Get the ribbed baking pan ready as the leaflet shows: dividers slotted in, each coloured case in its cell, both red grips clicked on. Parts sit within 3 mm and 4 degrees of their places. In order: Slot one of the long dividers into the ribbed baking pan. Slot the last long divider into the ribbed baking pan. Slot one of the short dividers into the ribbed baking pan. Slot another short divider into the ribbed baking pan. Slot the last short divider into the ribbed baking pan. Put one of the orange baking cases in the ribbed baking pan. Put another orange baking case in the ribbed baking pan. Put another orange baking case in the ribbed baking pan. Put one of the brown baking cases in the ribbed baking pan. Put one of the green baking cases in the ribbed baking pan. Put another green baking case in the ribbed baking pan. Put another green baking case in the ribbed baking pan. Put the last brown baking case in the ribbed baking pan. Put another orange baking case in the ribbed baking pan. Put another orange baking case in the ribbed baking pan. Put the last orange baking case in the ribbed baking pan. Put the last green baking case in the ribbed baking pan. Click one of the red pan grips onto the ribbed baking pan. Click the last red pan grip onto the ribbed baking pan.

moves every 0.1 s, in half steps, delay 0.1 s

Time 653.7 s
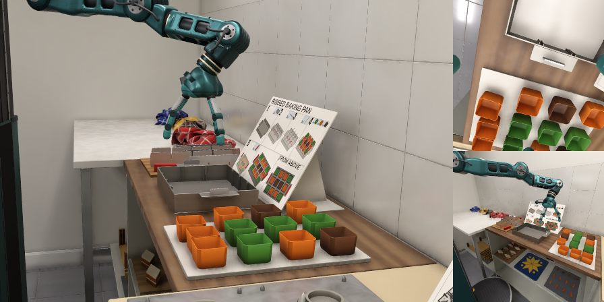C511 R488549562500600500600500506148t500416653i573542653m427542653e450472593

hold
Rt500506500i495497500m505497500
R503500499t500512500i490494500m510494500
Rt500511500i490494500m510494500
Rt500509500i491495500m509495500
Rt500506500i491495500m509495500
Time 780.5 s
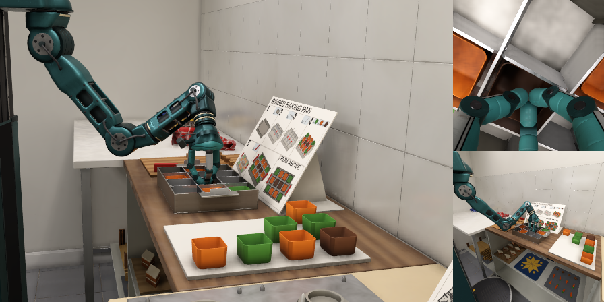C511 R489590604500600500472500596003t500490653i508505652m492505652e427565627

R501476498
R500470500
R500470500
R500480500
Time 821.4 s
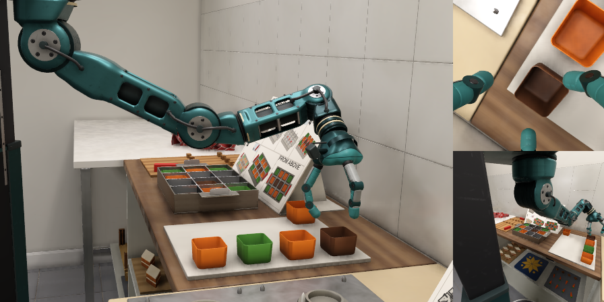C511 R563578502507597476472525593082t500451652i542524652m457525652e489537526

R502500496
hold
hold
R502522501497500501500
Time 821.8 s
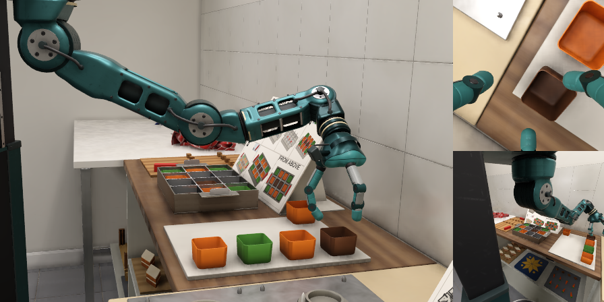C511 R563577501508597476473526593082t500451652i542524652m457525652e489537526

R502542501
R501548503
R499540502
R500524500
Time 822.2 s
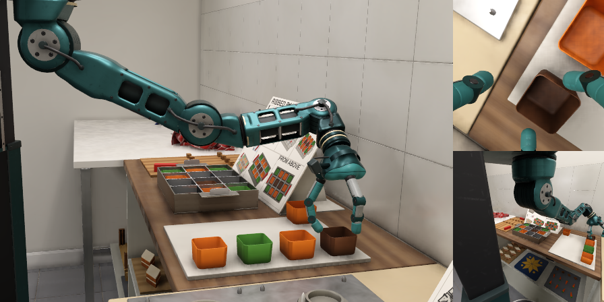C511 R563586501507596474473526592082t500451652i542524652m457525652e488537526

hold
hold
hold
Rt500503500i498499500m502499500
Rt500505500i496498500m504497500
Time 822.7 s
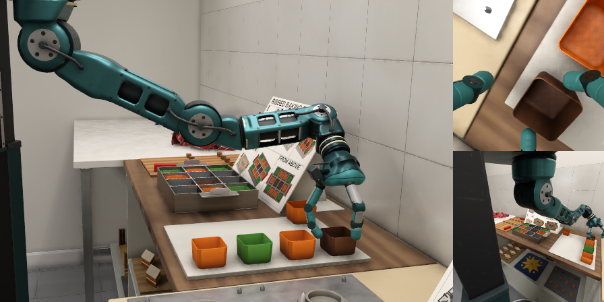C511 R563587501507596475473526592082t500451652i542524652m457525652e488537526

Rt500505500
Rt500505500i496498500m504497500
Rt500503500i496498500m504498500
Rt500507499i491495498m509495498
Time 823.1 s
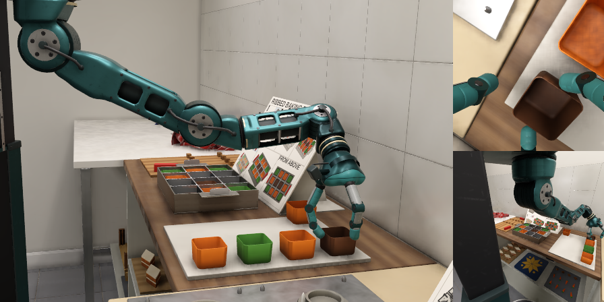C511 R563587501507596475473526592070t500457652i538522652m462522653e488537526

R500494500t500502500i498499500m503499500
R499470502t500499500i500500501m501500500
R498444510500498500500
R487430542500486500500i499500500
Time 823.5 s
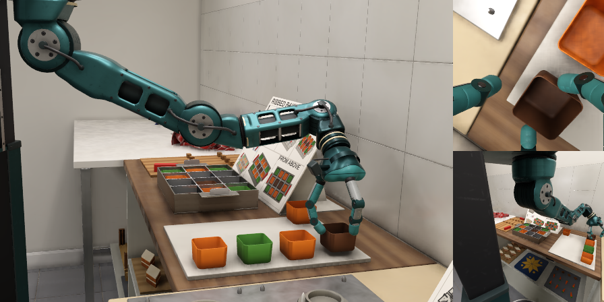C511 R563583502507596475473526592068t500459652i538522653m463521653e488537526

R473434580500474500500
R460456611498464499500
R453478623498460499500
R449494628497458501500i498499499
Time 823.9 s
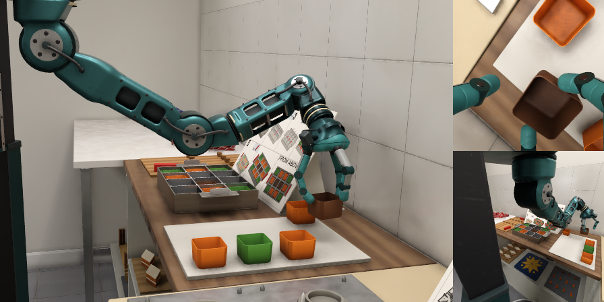C511 R558572519513596476455527585069t500458652i538522653m463521653e484544533

R446498625499458502500
R443500621500458500500
R439502620500458500500
R435502620500458500500
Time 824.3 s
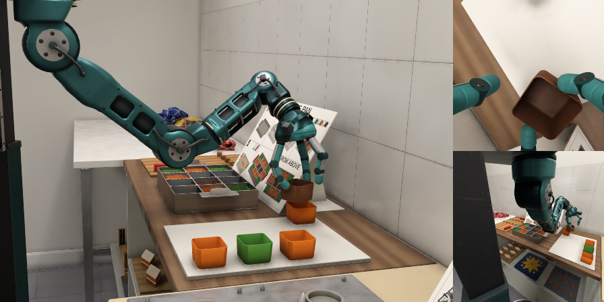C511 R545571548521596481429528565068t500458652i537521652m463521653e470556546

R433500619500458500500i498499500
R430500616500458500500
R426502614500458500500
R423502611500458500500
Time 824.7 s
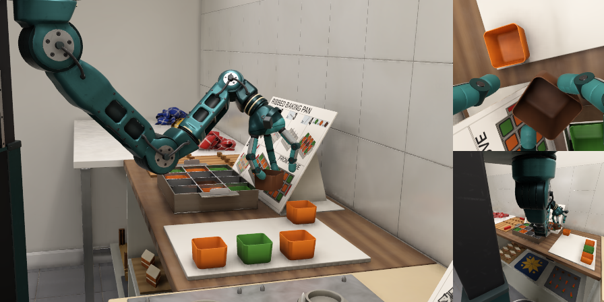C511 R531571572526596487413529541068t500458652i537521652m463521653e458561554

R421500610500458500500
R418500607500458500500m502499500
R415500605500456500500
R412502602500456500500
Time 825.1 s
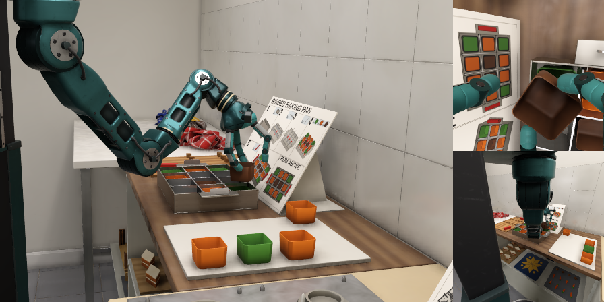C511 R514572595529595495405530512068t500458652i537521652m463521653e448564561

R411502599503456499500
R411504593503458499500i498499500
R416506586502460501500
R431510566500468500500
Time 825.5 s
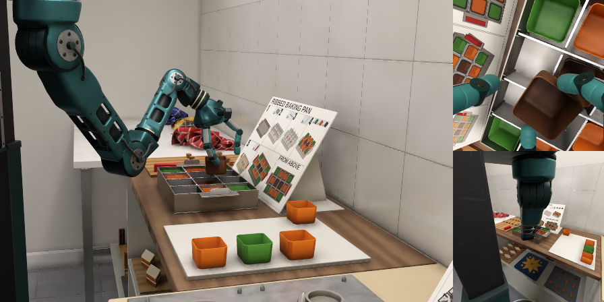C511 R496572615530595505406531484068t500458652i537521653m463521653e438565565

R451510545500478500500
R475508522502488501500m503499499
R492502508
hold
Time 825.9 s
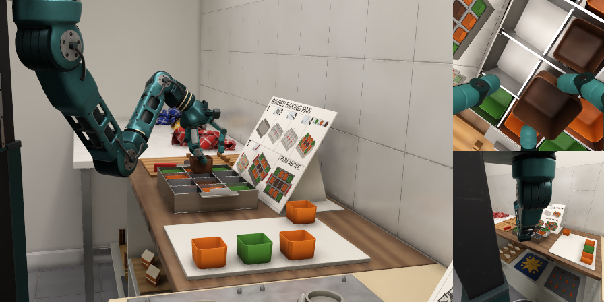C511 R489574621530595508409531474068t500458652i537521653m463521652e434566566

R503498499500500500500i497498500
hold
R500500500
hold
R500506500500498500500
R502512501i497499499
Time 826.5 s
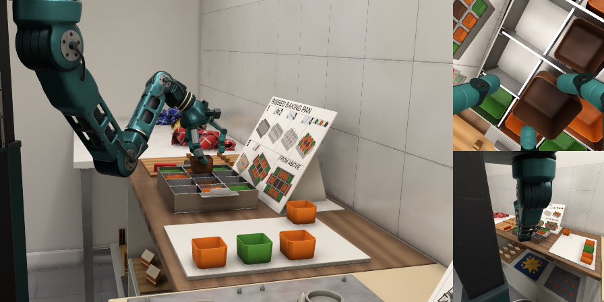C511 R489574621530595508409531474068t500458652i537521653m463521652e434566566

R502524501
R500532500
R500536500
R500532500m503498500
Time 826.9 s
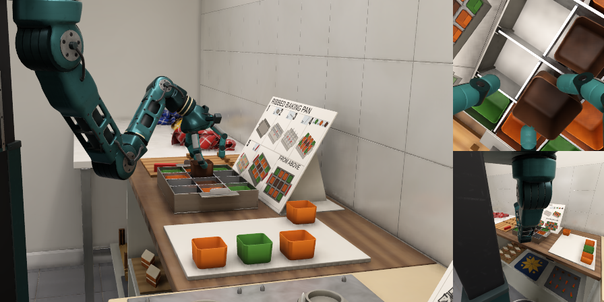C511 R489578622530595508409531473068t500458652i536521652m463521652e434568564

R500520500
hold
R500500500
hold
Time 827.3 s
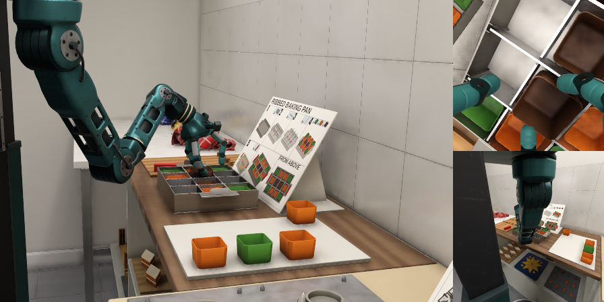C511 R489583622530595508409531473068t500458652i537521652m463521653e433569562

Rt500497500i500500499m501500500
Rt500493500i505503499m496502500
Ri506503499m495503500
Ri505503500m494503500
hold
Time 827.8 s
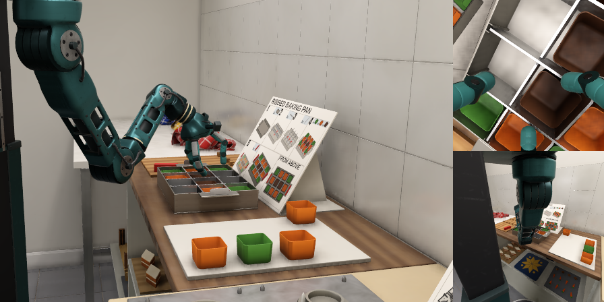C511 R489583622530595508409531473079t500452652i542524652m459524653e433569562

Ri501501501m498501500
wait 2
R500496500
R500492500
R502488496
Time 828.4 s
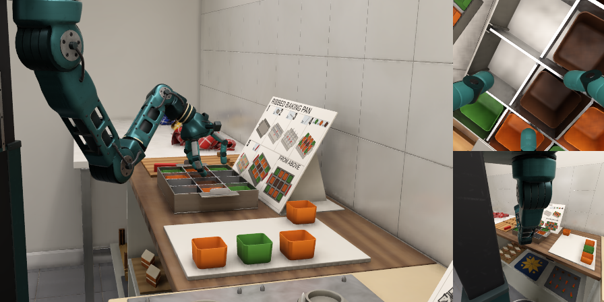C511 R489582622530595508409531473082t500451652i543525652m457525653e433569562

R504478480500506500500
R510468456500518500500
R519472419499534502500
R528482386499548502500
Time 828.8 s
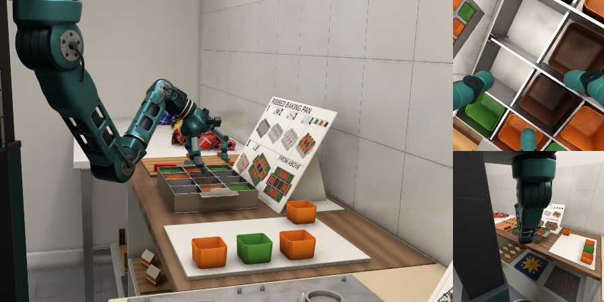C511 R490578618530595507408531478082t500451652i543525652m457525653e434569562

R532494372499556502500
R535498376499560502500
R542500385499560502500
R550500397499560502500
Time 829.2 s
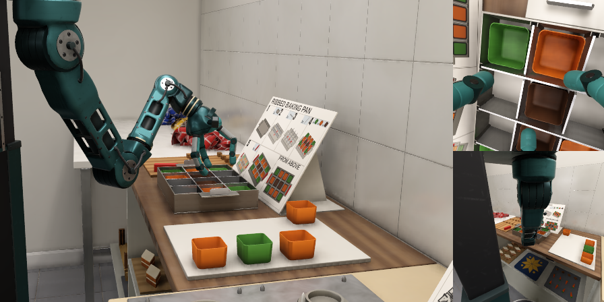C511 R497576590529596495406529518082t500451652i543525652m457525653e438571556

R560500408499560502500
R572500417499562502500
R586500425499560502500
R597498430499560502500
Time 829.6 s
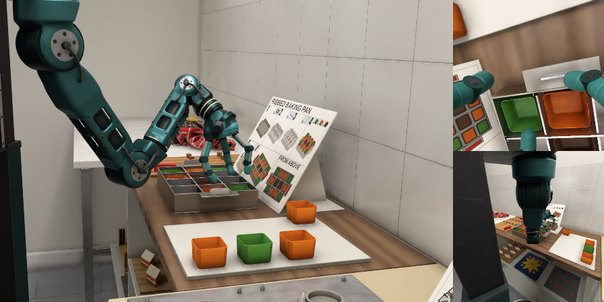C511 R508576573524596485419528552082t500451652i543525652m457525653e446568554

R610500433500558500500
R620500437500556500500
R615502442500550500500
R606502449503546499500
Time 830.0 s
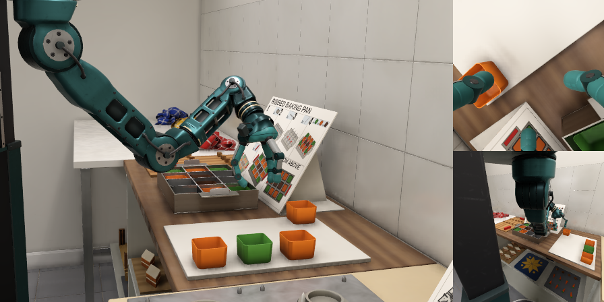C511 R532576557513596476451527583082t500451652i543525652m457525653e469552553

R589506457503536499500
R570508467501528498500
R543508481501516498500
R518502492501506498500
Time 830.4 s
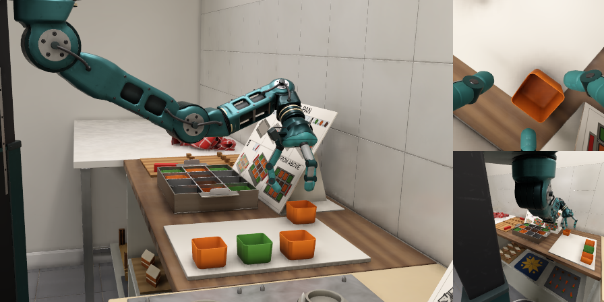C511 R549577549507596475473526593082t500451652i543525652m457525653e482536551

hold
R501500503
hold
hold
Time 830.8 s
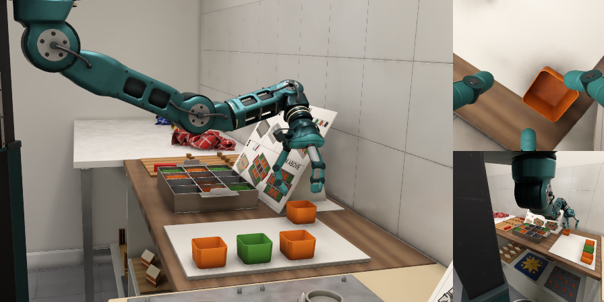C511 R550577548507597475474526593082t500451652i543525652m457525653e483535551

R499504502
R497522501
R497540501
R499546502
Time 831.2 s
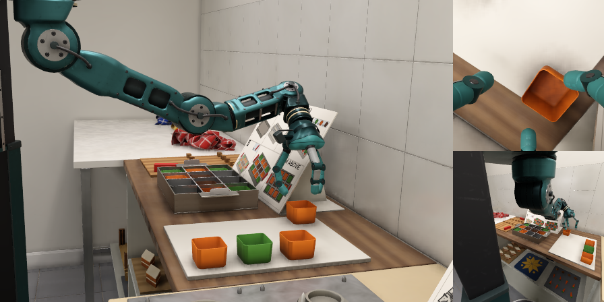C511 R550580548507597475474526593082t500451652i543525652m457525653e482536551

R502538501
R500522500
hold
hold
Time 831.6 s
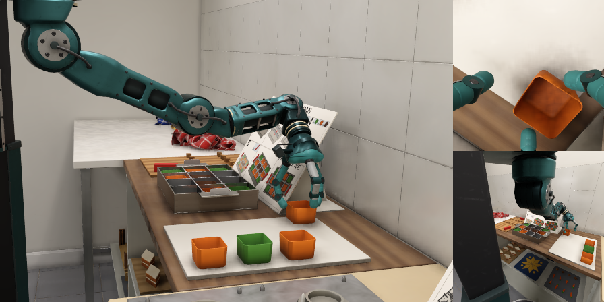C511 R550587549507597475474526593082t500451652i543525652m457525653e482536551

R500500500
hold
hold
Rt500503500i498499500m502499500
Rt500505500i496497500m504497500
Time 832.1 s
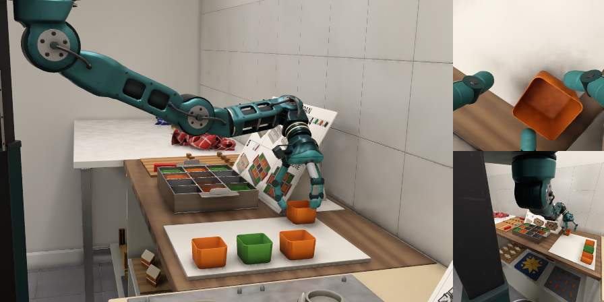C511 R550587549507597475474526593081t500452652i543525653m457525653e482536551

hold
Rt500504500i496497500m504497500
hold
Rt500507499i491495498m509495498
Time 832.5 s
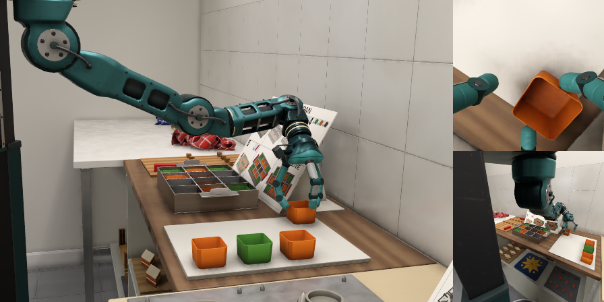C511 R550587549507597475474526593071t500457652i538522653m462522653e482536551

R500496500t500502500i497498499m503498499
R500472500t500499500i499500500m501500500
R499444502500498500500t500497501
R492434510500484500500
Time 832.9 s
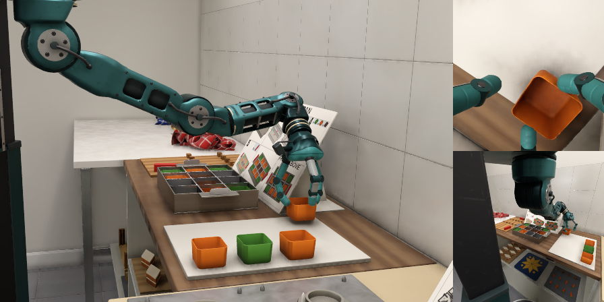C511 R550582549507597475473526593068t500458652i537522652m463521652e482536551

R478440521500466500500
R461456536498454499500
R449466550498446499500
R440480561496444498500
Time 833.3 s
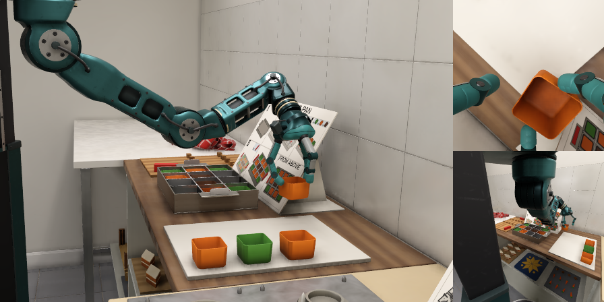C511 R544571556515596478447527581069t500458653i537522652m463522652e474547553

R436488569498442499500
R432494575498444499500
R432496580498444499500i498499500
R432500589498444499500
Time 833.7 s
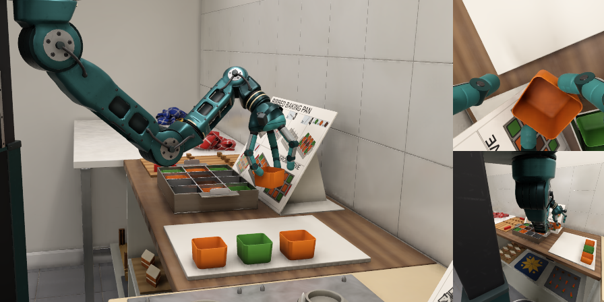C511 R532570569523596483423528557069t500458653i537522652m463522652e464556556

R436500595501444498500m502499500
R440502603501444498500
R443502611500444500500
R448502619500444500500
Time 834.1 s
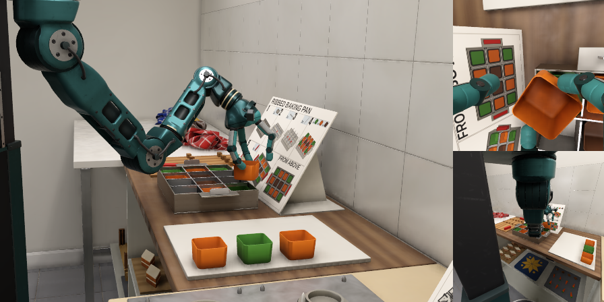C511 R518570593529595494406530517069t500458653i537521653m463521653e451562561

R453502623501446498500i498499500
R459506624501450498500m502499500
R465510615503456499500
R473514591502468501500
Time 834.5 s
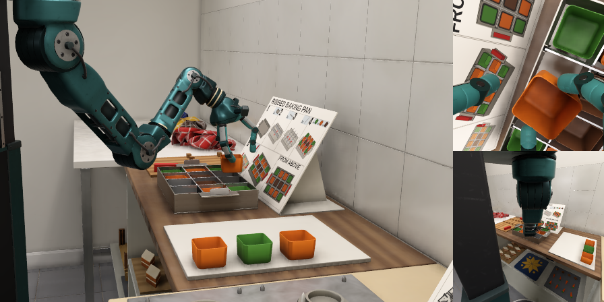C511 R509571618530595505406531483069t500458653i537521653m463521653e445560568

R482518560502480501500
R492512529502490501500i498499500
R498504510
Rm503498500
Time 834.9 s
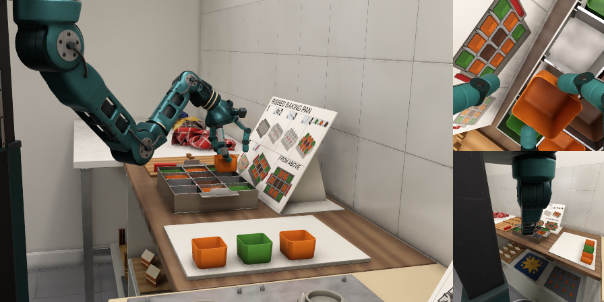C511 R507573627529595508408530474069t500458653i537521653m463521653e444559570

Ri497498500
Rm503498499
hold
R500504500i497498499
R500510500501498498500m502499499
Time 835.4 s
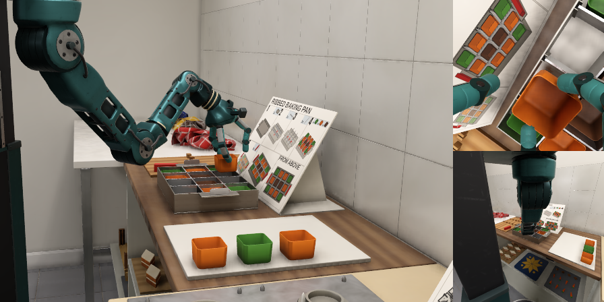C511 R507573627529595508408530474068t500458653i537521653m464521653e444559570

R502520501
R502528501500498500500
R500536500
R500536500
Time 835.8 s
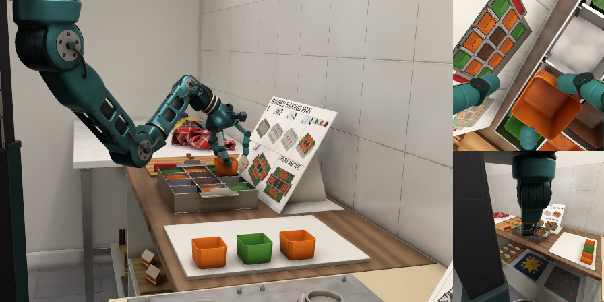C511 R507578627530595509409531473068t500458653i536521653m463521652e443561568

R500528500i498499499
R500514500m503498500
hold
hold
